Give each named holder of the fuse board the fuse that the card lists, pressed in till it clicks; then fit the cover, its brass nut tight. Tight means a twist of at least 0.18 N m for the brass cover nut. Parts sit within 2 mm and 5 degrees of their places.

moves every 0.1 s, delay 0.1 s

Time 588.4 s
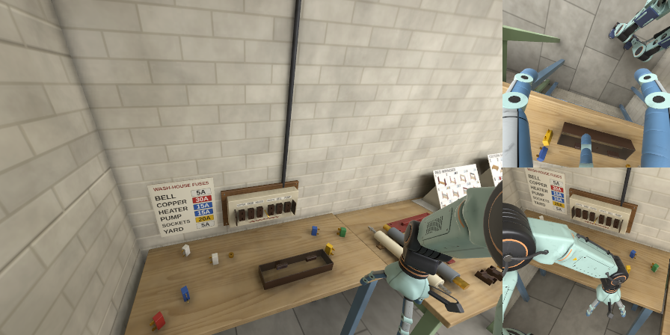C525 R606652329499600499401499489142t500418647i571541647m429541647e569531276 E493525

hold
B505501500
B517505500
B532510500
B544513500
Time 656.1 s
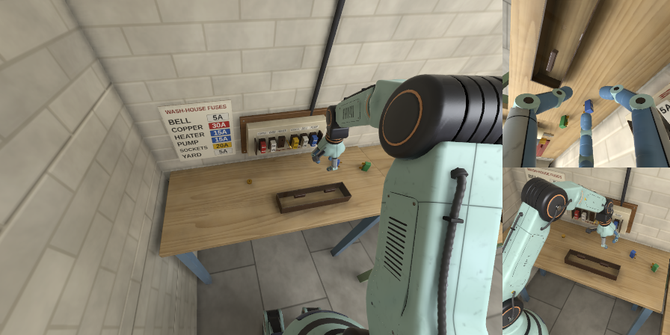C548 R584646380517598512484490598045t500469646i526515646m474515647e562539298 E497548

R534513537500499495500
R528512544503498494500
R525513548505497495500
R520518540505498496500
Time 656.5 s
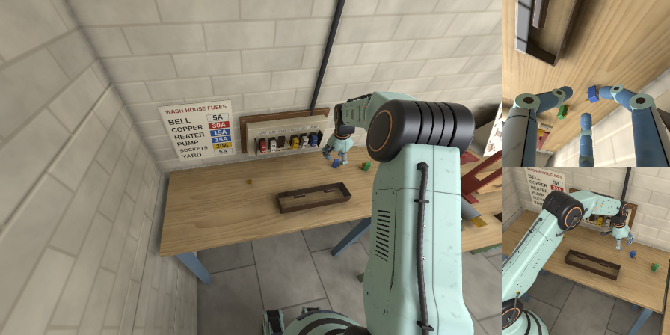C548 R600651394523597511483493598045t500469646i526515646m473515647e568553310 E497548

R516522528504499497500
R510521517503499498500
R505517508
R502509503
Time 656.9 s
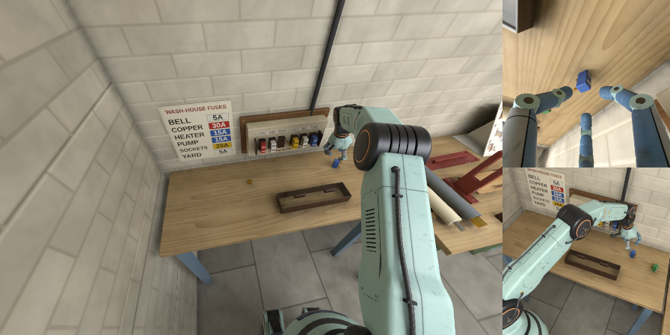C548 R608660407527595516480489597045t500469646i526515646m473515647e572569318 E497548

hold
hold
hold
hold
R501505500
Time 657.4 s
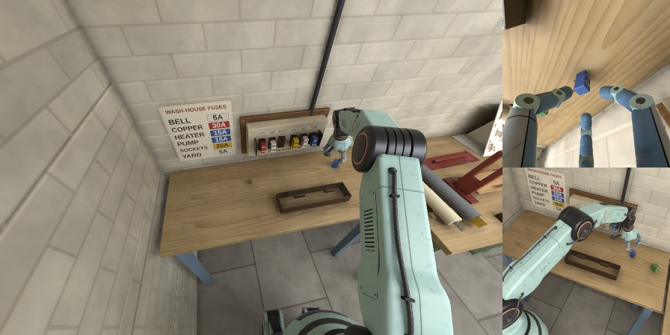C548 R608662407527595517480488597045t500469646i526515646m473515647e572570318 E497548

R502510501
R503514502500501500500
R504517503
R504518503
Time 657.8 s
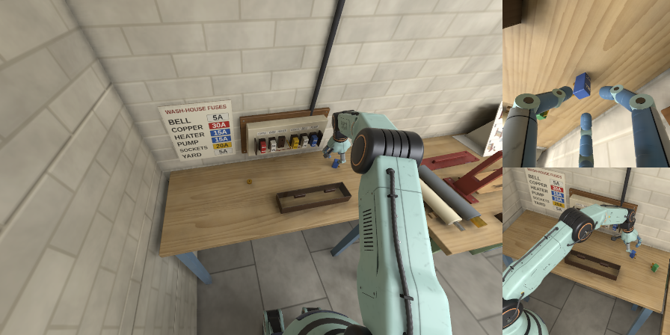C548 R609666408527595517480488597045t500469646i526515646m473515647e572573319 E497548

R504516502t500505500i495498500m505497500
R503512501t500511500i490494500m511494500
R502508501t500511500i490494500m511494500
R501504501t500511500i490494500m510494500
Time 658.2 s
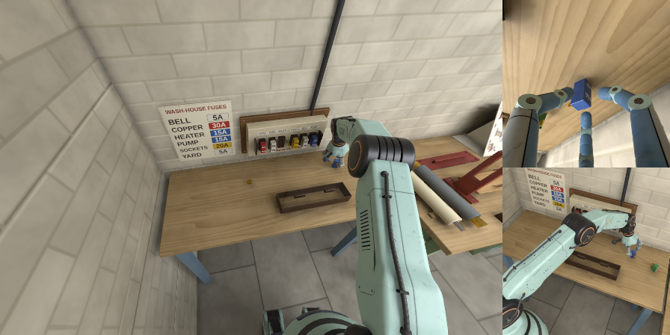C548 R610673409527595517481488597037t500474646i523513647m477513647e574578321 E497548

Rt500507498i491495496m510494496
Rt500516491i479488486m523486484
Rt500526483i471483475m533478471
R499500500t500527482i474486478m532477471
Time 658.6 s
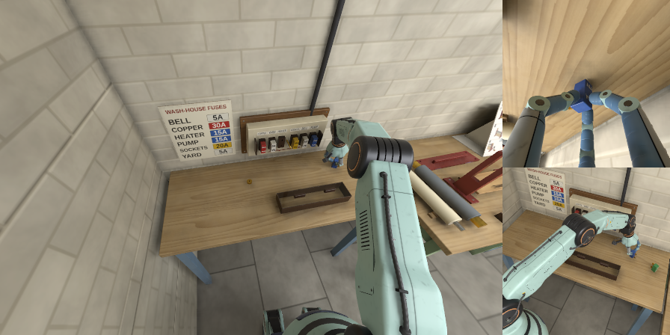C548 R611673409527595517481488597016t500481646i510505643m486512646e574579321 E497548

R500495500t500525485i478488483m526478477
R500489500t500519490i485492490m519481485
R499478499t500518490
R497468497499497500500
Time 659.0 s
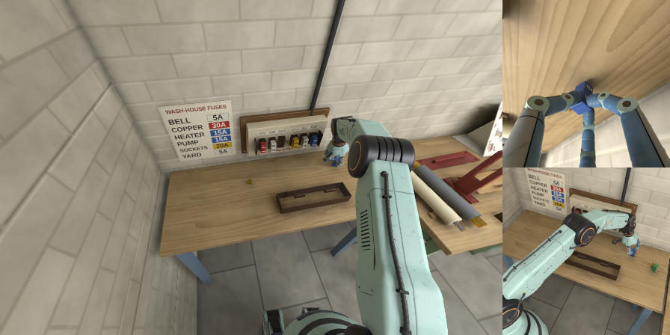C548 R611671409527595517480488597014t500482645i508505642m488512645e574578321 E497548

R486462488495487501500m518480485
R474462479492477502500
R464464473491468502500t500521488i484492488m520479483
R459469472491463503500t500524486i481490486m523477480
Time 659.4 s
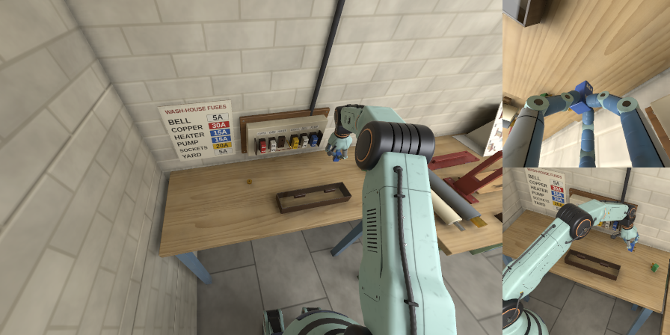C548 R605656404523596516463493593014t500481645i508504642m487511645e571564315 E497548

R455475477492460503500t500526484i478489483m526475477
R454482483493459503500t500528482i477488481m527475474
R452487487495457503500m527475474
R450489489497456503500i478488482
